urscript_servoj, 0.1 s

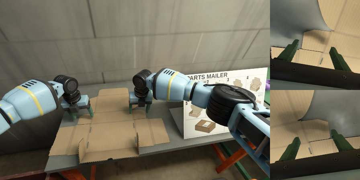R joints 101 17 -89 61 83 -79 48, 611 -112 38, 0 7 -100, -6 -100 -7, 80. L joints 101 22 -88 58 85 -79 32, 629 182 38, -1 -7 -100, -6 -100 7, 80. Torso joints 432. Base. Head -10 40. Camera 184 -15 552, 75 -13 -64, -17 -98 0
servoj([1.7611, 0.2922, -1.5514, 1.0680, 1.4510, -1.3807, 0.8412]) # right
rq_move(69) # right
servoj([1.7644, 0.3882, -1.5408, 1.0092, 1.4849, -1.3821, 0.5571]) # left
rq_move(69) # left
set_torso([0.432])
set_base([0.000, 0.000, 0.0000])
set_head([-0.1749, 0.6975])

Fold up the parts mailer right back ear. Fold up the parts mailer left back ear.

servoj([1.7354, 0.2803, -1.5536, 1.0352, 1.4382, -1.3579, 0.8227]) # right
servoj([1.7373, 0.3652, -1.5417, 0.9704, 1.4725, -1.3578, 0.5428]) # left
set_base([0.000, 0.000, 0.0002])
set_head([-0.1723, 0.6977])
